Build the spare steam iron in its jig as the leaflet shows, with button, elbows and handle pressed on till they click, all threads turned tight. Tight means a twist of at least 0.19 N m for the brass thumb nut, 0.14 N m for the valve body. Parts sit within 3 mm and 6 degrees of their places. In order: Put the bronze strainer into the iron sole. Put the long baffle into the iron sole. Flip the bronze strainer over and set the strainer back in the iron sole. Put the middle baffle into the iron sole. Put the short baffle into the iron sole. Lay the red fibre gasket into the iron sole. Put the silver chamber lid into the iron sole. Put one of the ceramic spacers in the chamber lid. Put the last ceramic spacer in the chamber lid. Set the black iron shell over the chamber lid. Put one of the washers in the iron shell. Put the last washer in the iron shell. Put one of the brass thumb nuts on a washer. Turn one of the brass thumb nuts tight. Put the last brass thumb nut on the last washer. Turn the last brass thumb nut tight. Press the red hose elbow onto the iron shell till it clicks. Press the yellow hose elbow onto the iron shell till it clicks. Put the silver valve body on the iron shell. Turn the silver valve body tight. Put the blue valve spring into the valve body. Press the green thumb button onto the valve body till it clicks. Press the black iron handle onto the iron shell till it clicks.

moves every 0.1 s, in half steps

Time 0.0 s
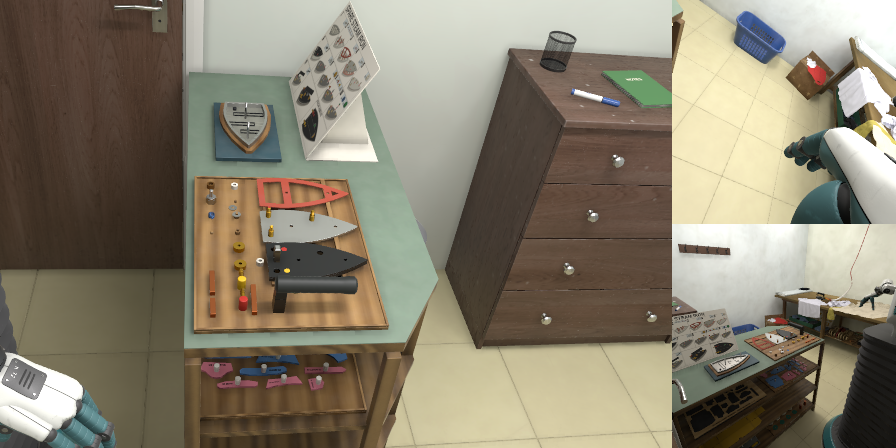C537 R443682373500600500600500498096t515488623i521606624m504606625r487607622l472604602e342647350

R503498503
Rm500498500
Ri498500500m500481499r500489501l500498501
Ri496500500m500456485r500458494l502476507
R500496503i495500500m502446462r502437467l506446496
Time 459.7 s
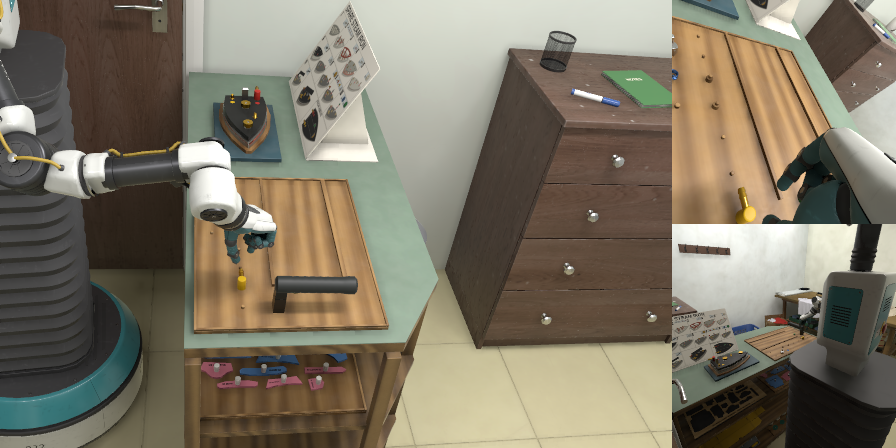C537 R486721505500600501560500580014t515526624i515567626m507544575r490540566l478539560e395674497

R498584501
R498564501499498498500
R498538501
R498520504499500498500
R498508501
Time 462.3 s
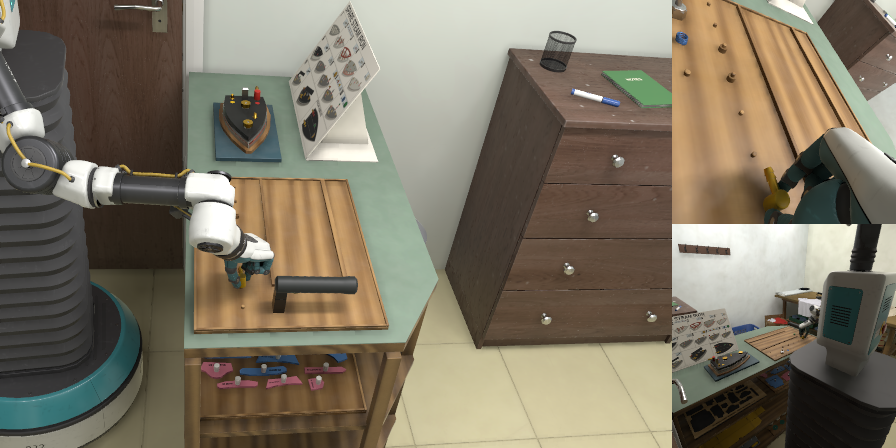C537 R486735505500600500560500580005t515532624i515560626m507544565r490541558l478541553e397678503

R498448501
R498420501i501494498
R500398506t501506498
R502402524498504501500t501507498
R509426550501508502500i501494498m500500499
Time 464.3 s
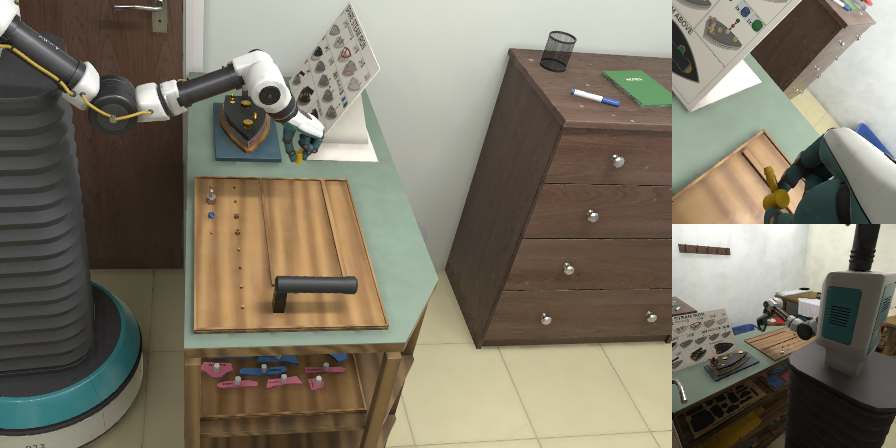C537 R509713585499600500589501545005t516533624i516559625m507546563r490543556l478542551e411682566

Rt500505499i500495499m500499500
Rm500499501r500500501l501500501
Rt501505499m500499502r500499502l501499502
hold
B499501503
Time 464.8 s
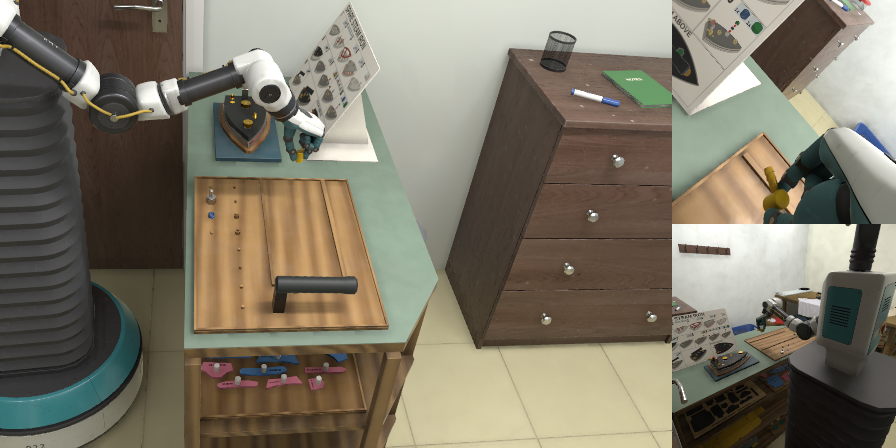C537 R509713586500600500589500545005t516532624i515560626m507544565r490542558l478541553e411682567

B495505514
B489510530
B483515545
B478519557
B475522567
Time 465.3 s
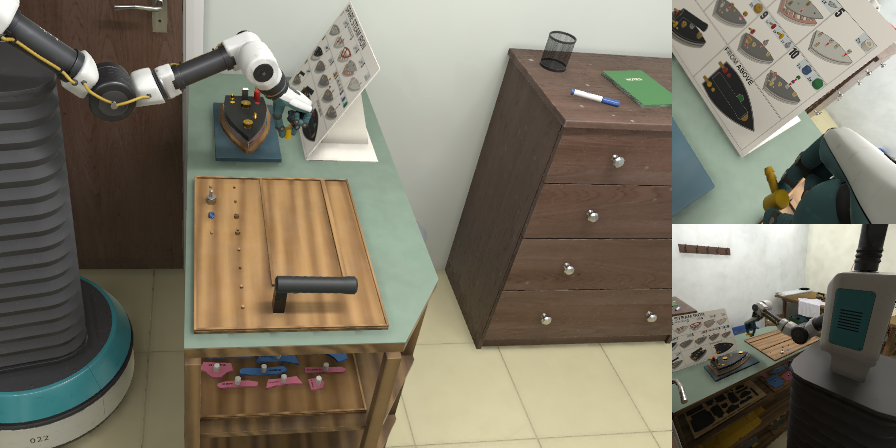C537 R499713615499600500582500557005t516532624i515560626m507544565r490542558l478541553e406682580

B472523573
B472523574
B473522572
B475521567
B478519558
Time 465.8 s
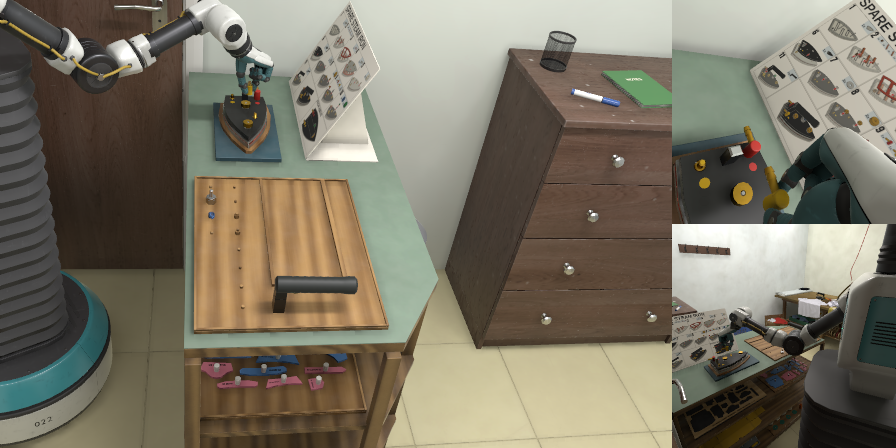C537 R471713661500600500565501576005t516532624i515560626m507544565r490542558l478541553e391682604

B483515545
B489510531
B495505515
hold
hold
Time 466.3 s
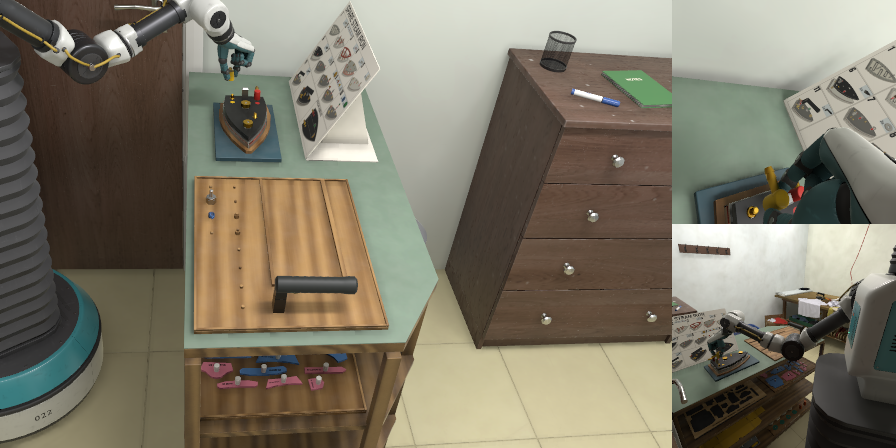C537 R461712674500600500559500581005t516532624i515560626m507544565r490542558l478541553e383682612

hold
Rt499505498m499500501r500500501
hold
hold
hold
